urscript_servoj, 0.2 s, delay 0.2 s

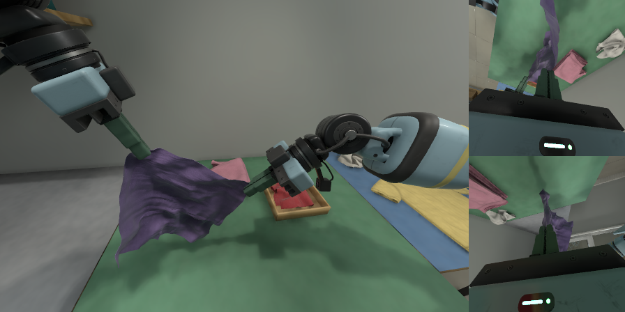R joints 124 51 -83 116 -63 53 152, 468 -69 239, 3 76 -65, -100 4 1, 2. L joints 146 39 -77 104 115 -95 5, 457 123 364, 12 -26 -96, 92 39 1, 2. Torso joints 343. Base. Head -6 34. Camera 223 -9 502, 82 -8 -57, -10 -99 0
servoj([2.1693, 0.8856, -1.4444, 2.0161, -1.0937, 0.9174, 2.6483]) # right
rq_move(251) # right
servoj([2.5532, 0.6757, -1.3409, 1.8138, 2.0150, -1.6624, 0.0875]) # left
rq_move(251) # left
set_torso([0.343])
set_base([0.000, 0.000, 0.0000])
set_head([-0.1005, 0.6014])

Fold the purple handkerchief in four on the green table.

servoj([2.3536, 0.8349, -1.4553, 1.9724, -1.0757, 1.2048, 2.7488]) # right
rq_move(255) # right
servoj([2.4783, 0.7051, -1.3019, 1.8561, 2.0247, -1.6365, -0.0880]) # left
